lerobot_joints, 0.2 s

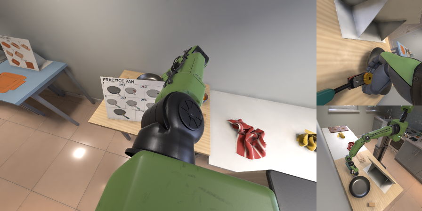R joints -57 79 41 54 30, 180 -728 74, 14 -38 -91, 74 65 -16, 43, tips 15 18 124, 24 76 126, 7 76 125, -10 40 66. Torso joints 814. Base. Head -74 56. Camera 69 -69 698, 15 -54 -83, -96 -27 0
{"j1.pos": -56.9, "j2.pos": 79.0, "j3.pos": 41.2, "j4.pos": 53.9, "j5.pos": 29.9, "grip.pos": 45, "thumb_x.pos": 15.0, "thumb_y.pos": 17.7, "thumb_z.pos": 124.4, "index_x.pos": 24.0, "index_y.pos": 75.6, "index_z.pos": 125.5, "middle_x.pos": 6.7, "middle_y.pos": 76.1, "middle_z.pos": 125.4, "ring_x.pos": -9.9, "ring_y.pos": 40.3, "ring_z.pos": 66.0, "t1.pos": 814.1, "forward.pos": 0.0, "left.pos": 0.0, "turn_left.pos": 0.0, "pan.pos": -74.5, "tilt.pos": 55.6}

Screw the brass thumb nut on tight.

{"j1.pos": -56.9, "j2.pos": 79.0, "j3.pos": 41.2, "j4.pos": 54.0, "j5.pos": 29.9, "grip.pos": 35, "thumb_x.pos": 15.0, "thumb_y.pos": 22.2, "thumb_z.pos": 124.3, "index_x.pos": 24.0, "index_y.pos": 69.6, "index_z.pos": 125.5, "middle_x.pos": 6.7, "middle_y.pos": 71.8, "middle_z.pos": 125.4, "ring_x.pos": -9.8, "ring_y.pos": 40.7, "ring_z.pos": 65.8, "t1.pos": 814.1, "forward.pos": 0.0, "left.pos": 0.0, "turn_left.pos": 0.0, "pan.pos": -74.4, "tilt.pos": 55.6}
